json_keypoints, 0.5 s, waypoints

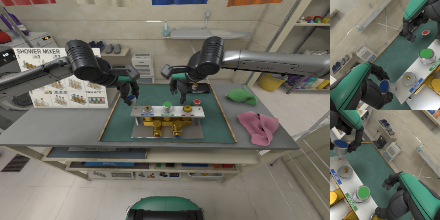R 505 -49 152, 0 -1 -100, 93 38 0, 54, tips 15 12 124, 23 81 126, 6 82 125, -10 40 64, -22 40 58. L 484 139 153, 0 0 -100, -97 24 0, 29, tips 15 -24 124, 24 -66 125, 6 -68 125, -10 -43 56, -22 -41 51. Base. Head 1 39. Camera 150 1 451, 68 1 -74, 1 -100 0
{"right": {"points": [504.7, -48.4, 272.2, 470.6, -63.1, 152.3, 539.2, -35.1, 152.2], "thumb": [15.0, 12.1, 124.5], "index": [23.5, 80.8, 125.6], "middle": [6.2, 81.5, 125.4], "ring": [-9.6, 40.3, 64.1], "little": [-21.5, 39.9, 57.9]}, "left": {"points": [484.1, 139.0, 273.3, 460.5, 145.1, 153.3, 507.6, 133.6, 153.2], "thumb": [15.2, -23.6, 124.1], "index": [24.0, -66.4, 125.2], "middle": [6.4, -67.9, 124.9], "ring": [-10.4, -43.1, 55.8], "little": [-21.6, -41.5, 51.3]}, "base": [0.0, 0.0, 0.000], "head": [0.010, 0.674]}

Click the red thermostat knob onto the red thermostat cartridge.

{"right": {"points": [571.1, -135.2, 235.0, 534.9, -143.3, 115.0, 607.6, -127.8, 115.0], "thumb": [15.2, 12.4, 124.5], "index": [23.5, 81.1, 125.6], "middle": [6.2, 81.9, 125.4], "ring": [-9.6, 40.3, 65.8], "little": [-21.5, 39.9, 59.1]}, "left": {"points": [470.2, 79.0, 270.6, 454.5, 84.9, 150.7, 486.3, 74.0, 150.6], "thumb": [18.9, -55.4, 113.1], "index": [21.6, -50.5, 120.2], "middle": [5.9, -53.7, 119.6], "ring": [-10.2, -42.6, 55.8], "little": [-21.2, -41.4, 51.3]}, "base": [0.0, -0.1, 0.000]}
